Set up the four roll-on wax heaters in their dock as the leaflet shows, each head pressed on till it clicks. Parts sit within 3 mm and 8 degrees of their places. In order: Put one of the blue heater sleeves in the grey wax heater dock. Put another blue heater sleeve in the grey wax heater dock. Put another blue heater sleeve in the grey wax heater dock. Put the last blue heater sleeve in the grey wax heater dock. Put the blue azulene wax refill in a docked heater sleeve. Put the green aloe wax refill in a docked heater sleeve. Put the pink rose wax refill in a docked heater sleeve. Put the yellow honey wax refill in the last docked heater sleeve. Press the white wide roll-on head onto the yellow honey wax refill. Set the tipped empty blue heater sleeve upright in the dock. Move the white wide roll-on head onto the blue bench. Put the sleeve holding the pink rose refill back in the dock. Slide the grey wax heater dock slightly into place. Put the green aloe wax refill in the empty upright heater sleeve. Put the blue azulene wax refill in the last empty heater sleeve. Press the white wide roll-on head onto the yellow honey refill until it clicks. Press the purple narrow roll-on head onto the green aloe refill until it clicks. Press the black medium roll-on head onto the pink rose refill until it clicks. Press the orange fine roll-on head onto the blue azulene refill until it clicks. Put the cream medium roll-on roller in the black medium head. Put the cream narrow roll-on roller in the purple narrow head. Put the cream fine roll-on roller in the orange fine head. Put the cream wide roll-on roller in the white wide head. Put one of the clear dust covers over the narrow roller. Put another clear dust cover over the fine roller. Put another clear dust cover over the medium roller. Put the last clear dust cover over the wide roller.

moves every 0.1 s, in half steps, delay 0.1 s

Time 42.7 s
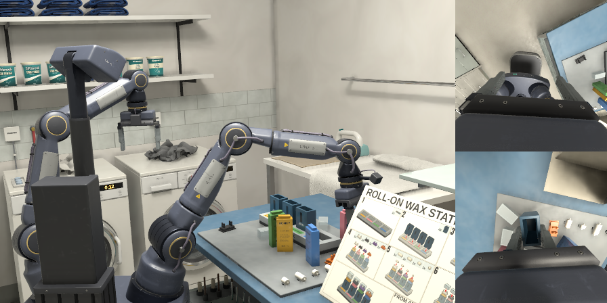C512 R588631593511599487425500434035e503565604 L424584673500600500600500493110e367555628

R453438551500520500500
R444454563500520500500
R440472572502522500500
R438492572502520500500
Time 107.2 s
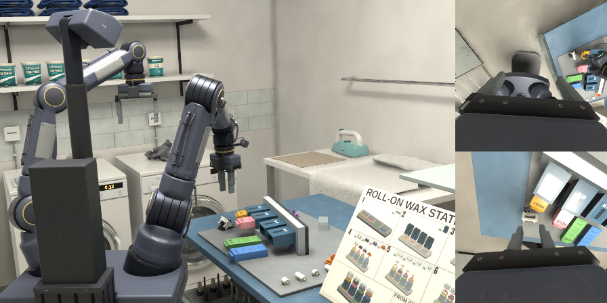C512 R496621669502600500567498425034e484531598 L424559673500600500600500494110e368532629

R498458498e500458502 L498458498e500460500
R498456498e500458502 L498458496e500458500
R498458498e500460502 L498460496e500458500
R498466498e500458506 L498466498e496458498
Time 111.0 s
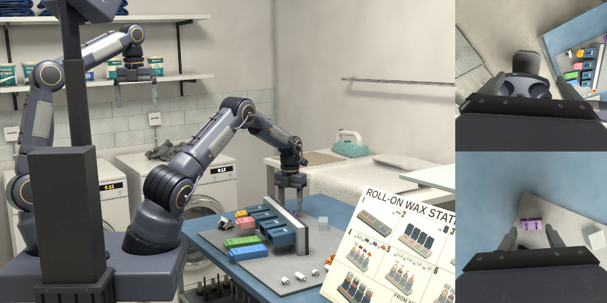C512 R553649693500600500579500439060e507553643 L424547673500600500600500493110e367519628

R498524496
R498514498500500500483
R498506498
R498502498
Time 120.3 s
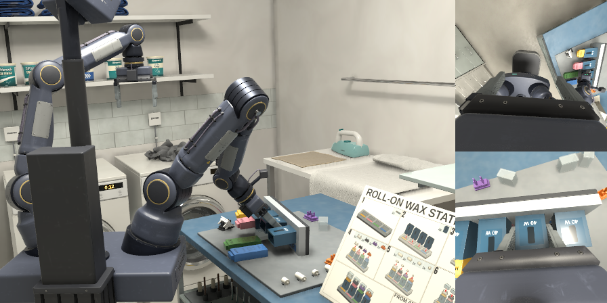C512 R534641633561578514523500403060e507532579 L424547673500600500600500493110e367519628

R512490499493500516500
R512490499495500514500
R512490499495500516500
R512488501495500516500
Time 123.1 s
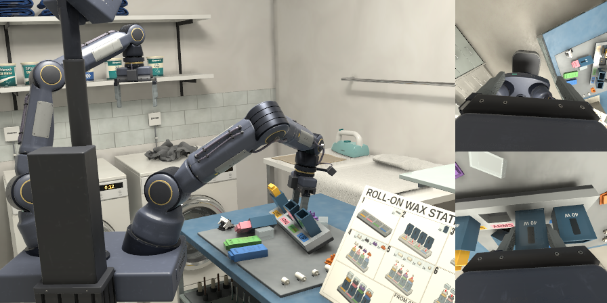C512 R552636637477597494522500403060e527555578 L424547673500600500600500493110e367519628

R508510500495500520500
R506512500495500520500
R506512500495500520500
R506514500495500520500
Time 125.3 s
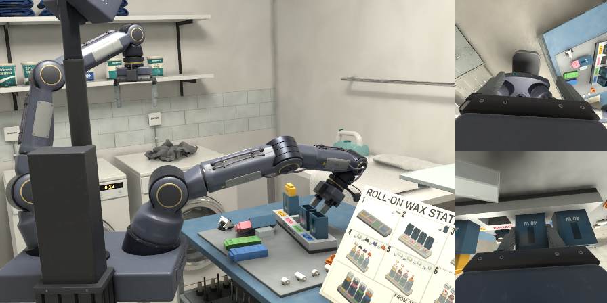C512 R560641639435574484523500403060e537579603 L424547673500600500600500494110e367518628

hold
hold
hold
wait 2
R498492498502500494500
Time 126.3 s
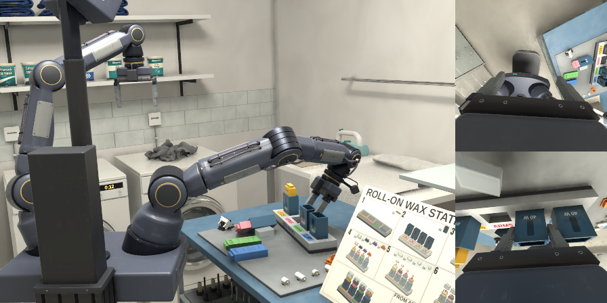C512 R560637639446583487523499403067e536571597 L424547673500600500600500493110e367518628

R498444498510500461500
R498432498510500461500
R496434498508500465500
R490452503505500478500
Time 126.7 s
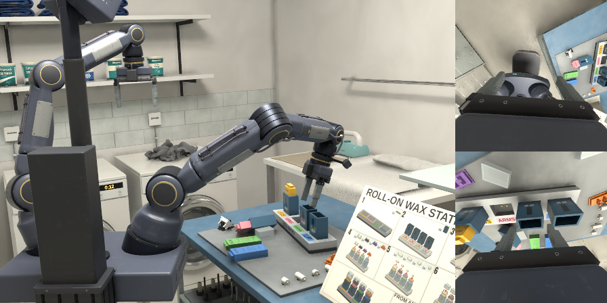C512 R560623639474596493523499403067e525549585 L424547673500600500600500493110e367518628

R478478505503500490500
R461490514505498490500
R443492519507496484500
R431492524509496475500
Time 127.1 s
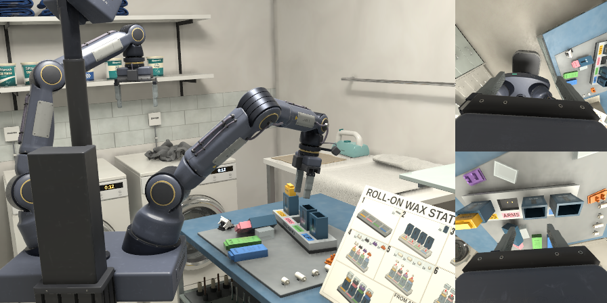C512 R554620641483598496524500403067e520543583 L424547673500600500600500493110e367518628

R429496526510494471500
R428498528512492467500e413428511
R430500528514492467500e401430524
R428502528514492467500e394436534
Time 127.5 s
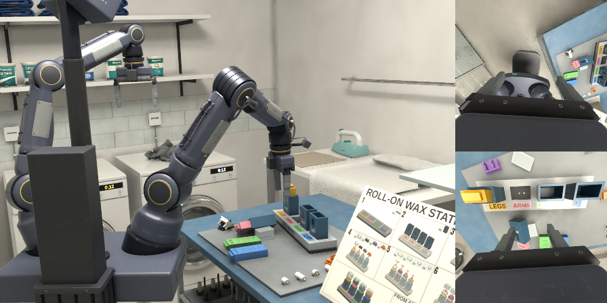C512 R539620647505600504529502404067e504528583 L424547673500600500600500493110e367518628

R428504528512494467500e388446545
R428504528512494467500e385454549
R432504528514492469500
R432506528514492467500
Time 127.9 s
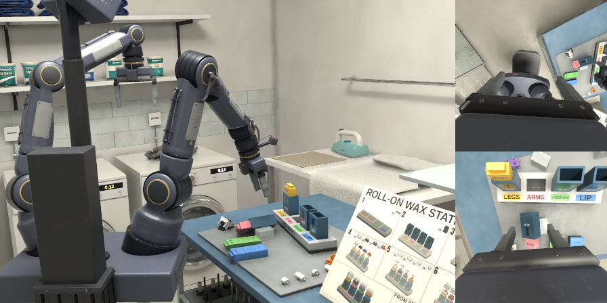C512 R524621654529595514534503406067e480516592 L424547673500600500600500493110e367519628

R430510528514492467500
R430512528512492469500
R432514528512492469500
R437518526512494469500
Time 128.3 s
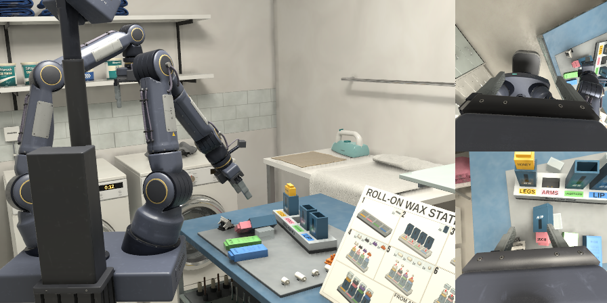C512 R507625661552581526541503409067e439517613 L424547673500600500600500494110e367519628

R441522522510494471500
R445530521510492473500
R449540519511492475500
R461550514509494479500
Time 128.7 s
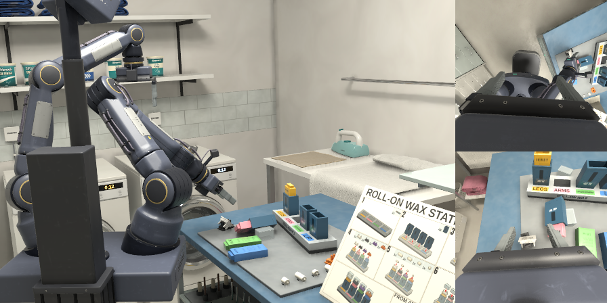C512 R495631666566567534545501411067e402540625 L424547673500600500600500494110e367519628

R478556507505496488500
R492550500
R498536498
R500520498
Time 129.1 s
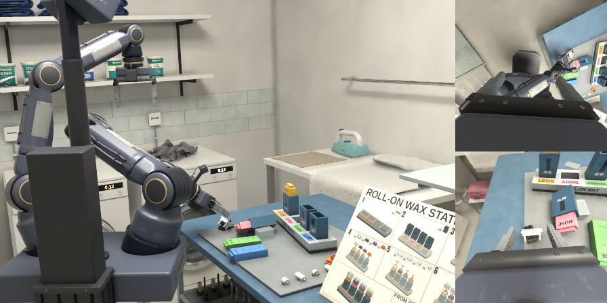C512 R492641667569562537547500412067e390558629 L424547673500600500600500493110e367519628

hold
R500500498
hold
hold
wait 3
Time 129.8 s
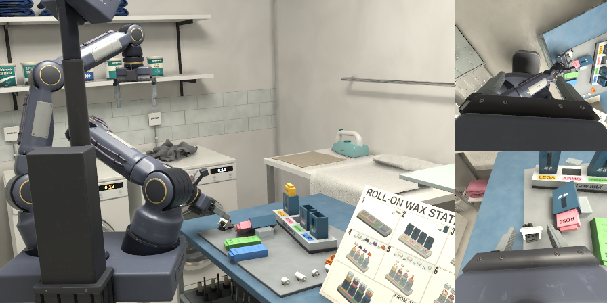C512 R492643667569562537547500412067e390560631 L424547673500600500600500493110e367519628

R502500500
hold
hold
R500498498
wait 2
R500506498
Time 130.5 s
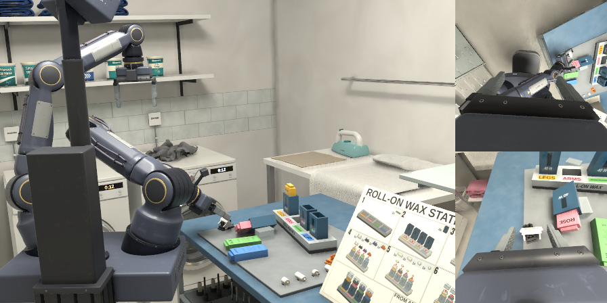C512 R492643667569562537547500412067e390560632 L424547673500600500600500493110e367519628

R502516498
R502528500500500498500
R500536500
R500530498500498500500
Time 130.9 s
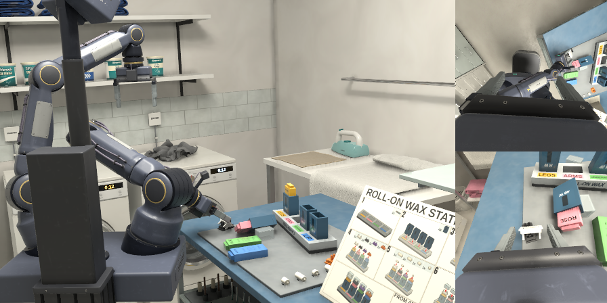C512 R493648667570561537547500412067e388568635 L424547673500600500600500493110e367519628

R502520498
R502510498
R500504500500500500500
hold
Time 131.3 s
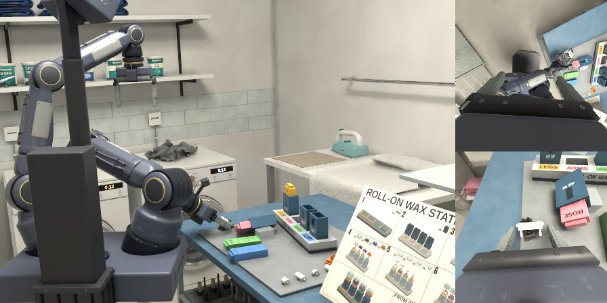C512 R493652667569562538548500412067e388572637 L424547673500600500600500493110e367519628

hold
R500498498500500500476
hold
hold
hold
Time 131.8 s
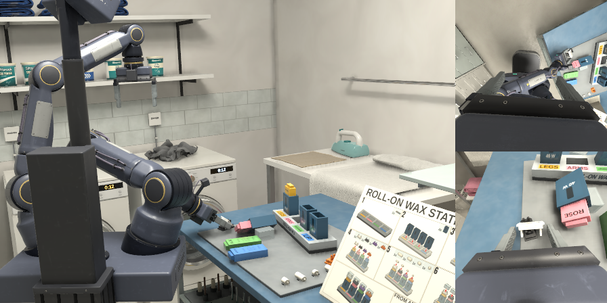C512 R493652667569562537548500412051e388572637 L424547673500600500600500493110e367519628

hold
hold
hold
R500500498500500500493
R500500498500500500504
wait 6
R498496498
R494490496
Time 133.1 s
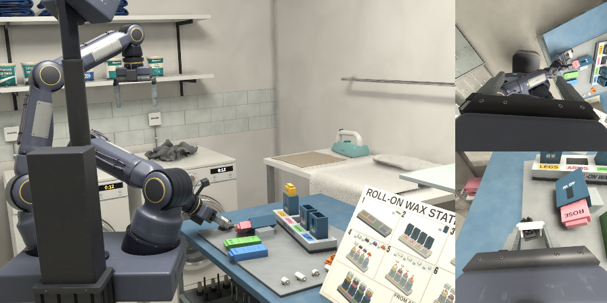C512 R493652667569562537548500412047e388571636 L424547673500600500600500493110e367519628

R494484496
R494480496
R496476496
R498470498
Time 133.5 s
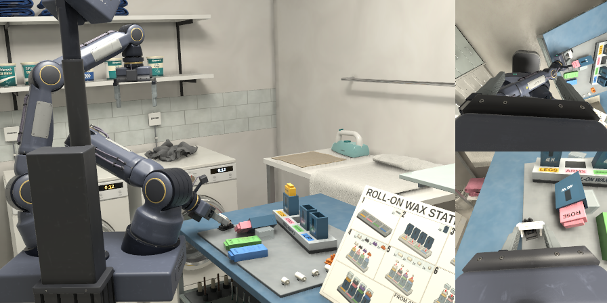C512 R491648667569562537548500412047e388566633 L424547673500600500600500493110e367519628

R500468498
R500472498
R500484498
R500494500
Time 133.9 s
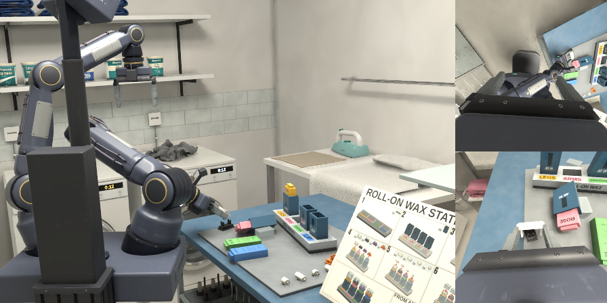C512 R491642667569562537548500412047e390559630 L424547673500600500600500493110e367519628

hold
hold
hold
R498488498498500504500
R498480500495500510500
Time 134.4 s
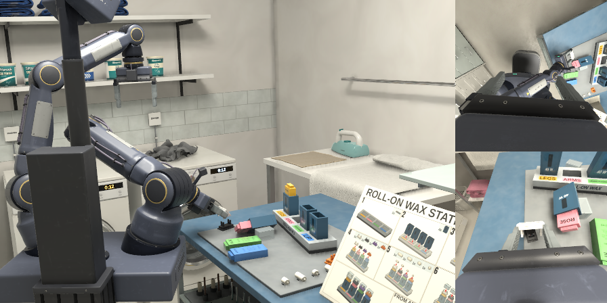C512 R491642667569562537548499412047e391557630 L424547673500600500600500493110e367519628

R496480502489500521500
R494482504486500529500
R492484506484500531500
R493488510482500533500
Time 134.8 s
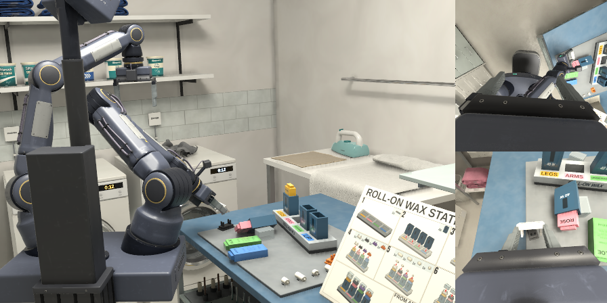C512 R490638668557576531548500412047e415531626 L424547673500600500600500494110e367519628

R491492513482500533500
R491494515484500533500
R489496517484502533500
R489498517482502535500
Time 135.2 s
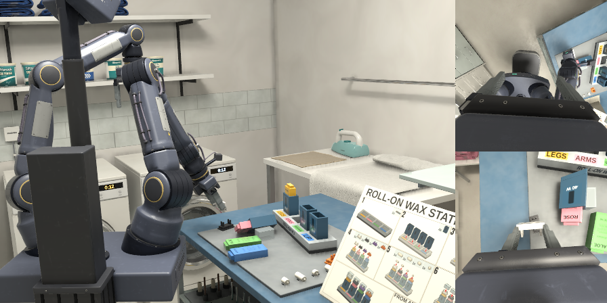C512 R488637671539589521548500412047e441519622 L424547673500600500600500493110e367519628

R487498517482500535500
R487500517484500535500
R485504517484500533500
R487506515484500533500
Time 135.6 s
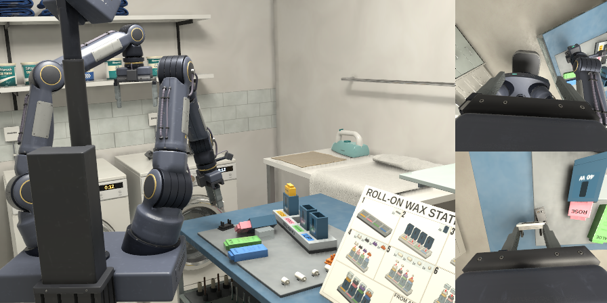C512 R486637675515598508547500412047e465518622 L424547673500600500600500493110e367519628

R487506515482500535500
R487508515482500535500
R487510513484500533500
R487510511484500533500
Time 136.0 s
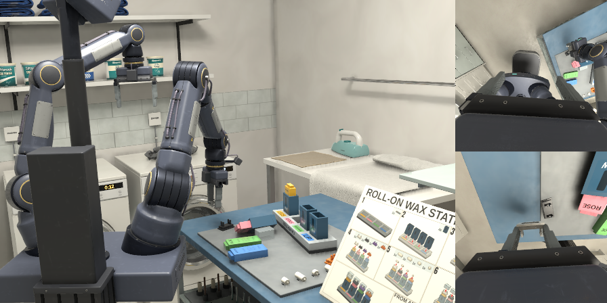C512 R483639679487599493547500412047e476525632 L424547673500600500600500493110e367519628

R489510511484500535500
R489510511482500535500
R489512511482500533500
R488512509482500533500
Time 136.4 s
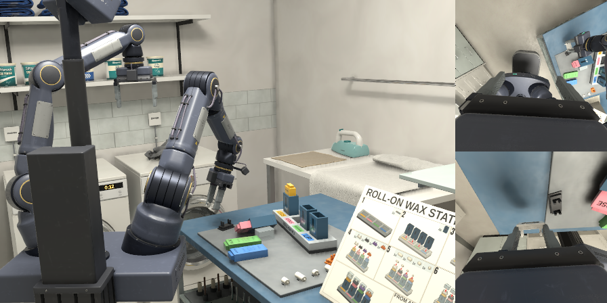C512 R481641682463591481547501412047e482534642 L424547673500600500600500493110e367519628

R488512507484500533500
R490512507484500533500
R490514505482500533500
R490514505482500533500
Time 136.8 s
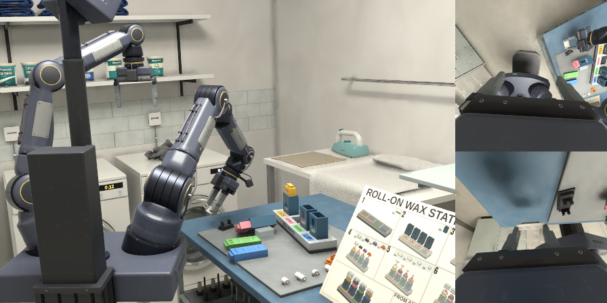C512 R479644684442575469547501412047e489547652 L424547673500600500600500493110e367519628

R490512503482502533500
R492514502484502533500
R492520500484500533500
R492526500486500531500
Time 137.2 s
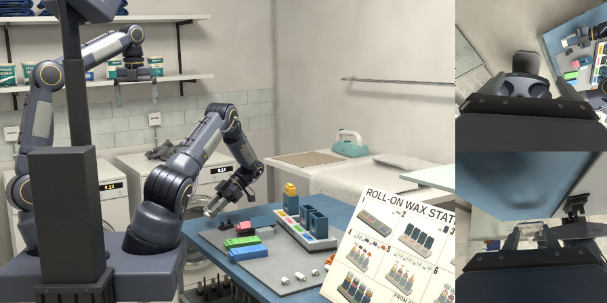C512 R478648685425554461547501411047e496564658 L424547673500600500600500493110e367519628

R496526498491500519500
R498522498
R496514498
R496510498
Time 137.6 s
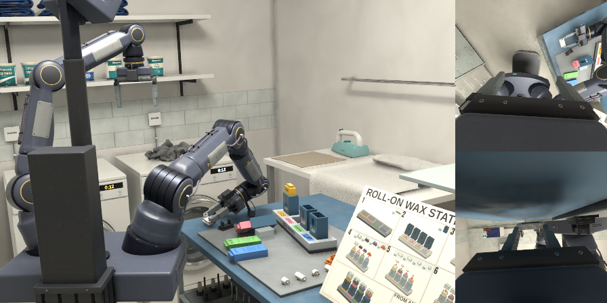C512 R477653685419542458547501412047e498573661 L424547673500600500600500493110e367518628

R498506498
R500504498
hold
R498498498500500500517
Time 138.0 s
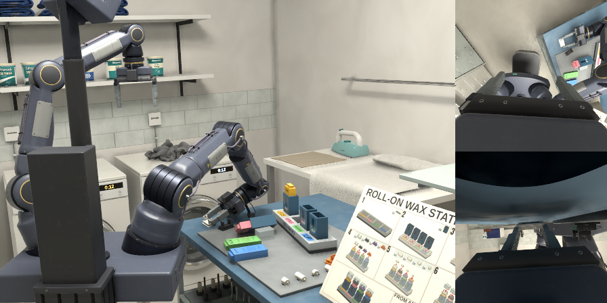C512 R477655685420542458547501412047e498573661 L424547673500600500600500493110e367519628

hold
hold
hold
hold
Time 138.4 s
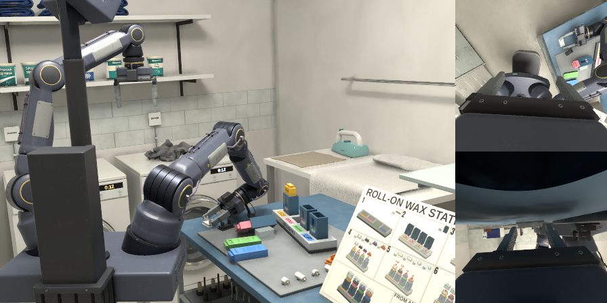C512 R477655685420542458547501412064e498573661 L424547673500600500600500493110e367519628

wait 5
R496498498
hold
hold
hold
R498486498
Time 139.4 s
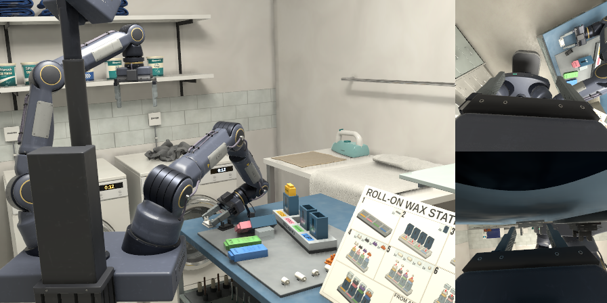C512 R477654685420542458547501412064e498573661 L424547673500600500600500493110e367519628

R500472498500500498500
R500454498500500494500
R502442496501498490504
R506446494505494480500
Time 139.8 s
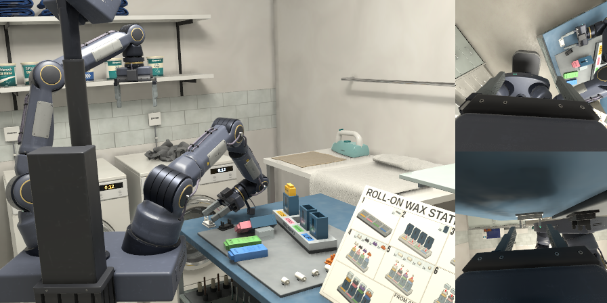C512 R477647685421544458547500412064e497565659 L424547673500600500600500493110e367519628

R509462489506490472500
R511468489506490466500
R515470487506490464500
R517472485508490463500
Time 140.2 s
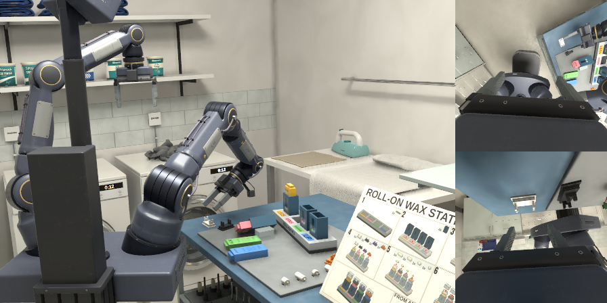C512 R480639683435562456551493415068e490551654 L424547673500600500600500493110e367519628

R519476485508490463500
R521476483508490463500
R523476483506490464500
R527478480506490464500
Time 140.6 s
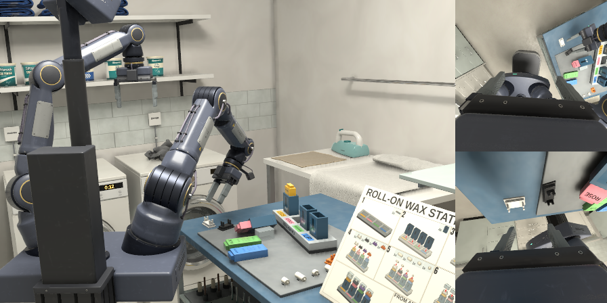C512 R484635680455578456554485417068e484542649 L424547673500600500600500493110e367519628

R529480478508490463500
R529482478508490465500
R529482478506490464500
R531484476506490464500
